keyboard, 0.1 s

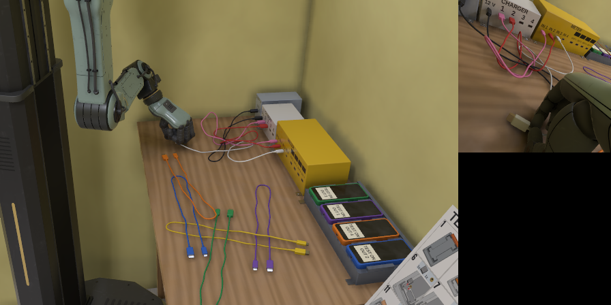R -126 825 1516, 3 100 9, 92 1 -39, 0, tips 22 48 130, 25 65 132, 8 52 90, -13 48 80. Base. Camera 830, 2 49 87, 100 -5 0

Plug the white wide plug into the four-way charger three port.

> r7 thumb 0 3 -1 index 1 -3 -1 middle 0 0 -2 ring 0 0 -2
